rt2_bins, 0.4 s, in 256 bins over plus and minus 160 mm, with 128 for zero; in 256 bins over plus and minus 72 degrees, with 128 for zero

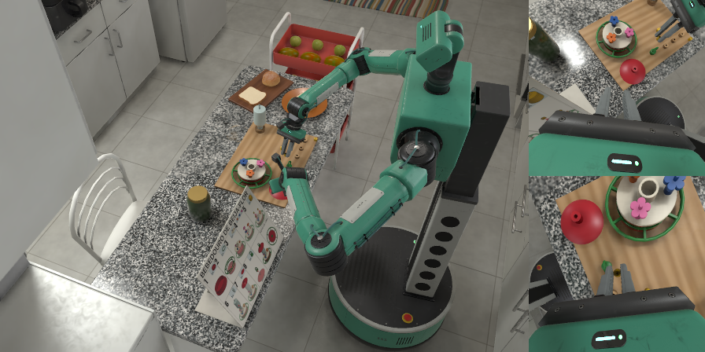R 556 -107 74, 14 39 -91, 94 -33 0, 14. L 510 181 201, 35 -45 -82, -79 -62 1, 22. Base. Camera 212 1365 1647, 19 -63 -75, -96 -27 -1

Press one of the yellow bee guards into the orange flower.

0 169 186 154 128 128 95 232 128 128 128 128 128 128 203 128 128 128
